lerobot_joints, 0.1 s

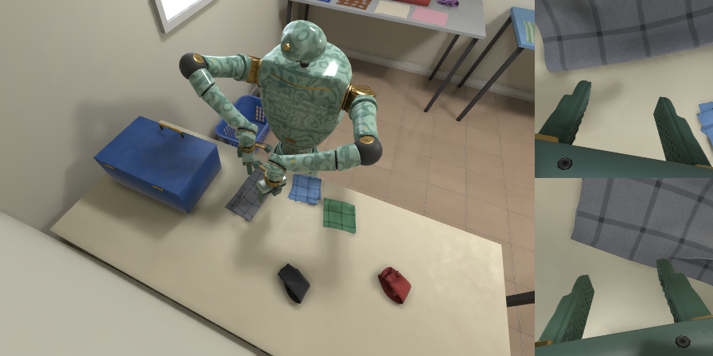R joints 134 20 -130 119 122 -61 -17, 427 -93 90, 0 3 -100, 90 45 2, 60. L joints 114 19 -111 94 120 -77 -27, 532 43 87, 7 -12 -99, -86 50 -12, 60. Torso joints 229. Base. Camera 990 243 960, -51 -23 -83, -42 91 1
{"right_j1.pos": 133.5, "right_j2.pos": 20.4, "right_j3.pos": -129.8, "right_j4.pos": 118.8, "right_j5.pos": 122.0, "right_j6.pos": -60.9, "right_j7.pos": -17.0, "right_grip.pos": 54, "left_j1.pos": 114.0, "left_j2.pos": 19.4, "left_j3.pos": -110.6, "left_j4.pos": 93.8, "left_j5.pos": 119.5, "left_j6.pos": -76.7, "left_j7.pos": -27.5, "left_grip.pos": 55, "t1.pos": 228.9, "forward.pos": 0.0, "left.pos": 0.0, "turn_left.pos": 0.0}

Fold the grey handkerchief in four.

{"right_j1.pos": 132.3, "right_j2.pos": 20.4, "right_j3.pos": -129.0, "right_j4.pos": 115.9, "right_j5.pos": 123.0, "right_j6.pos": -62.7, "right_j7.pos": -9.1, "right_grip.pos": 54, "left_j1.pos": 115.2, "left_j2.pos": 20.9, "left_j3.pos": -111.9, "left_j4.pos": 95.8, "left_j5.pos": 120.9, "left_j6.pos": -75.6, "left_j7.pos": -20.1, "left_grip.pos": 55, "t1.pos": 228.3, "forward.pos": 0.0, "left.pos": 0.0, "turn_left.pos": 0.0}
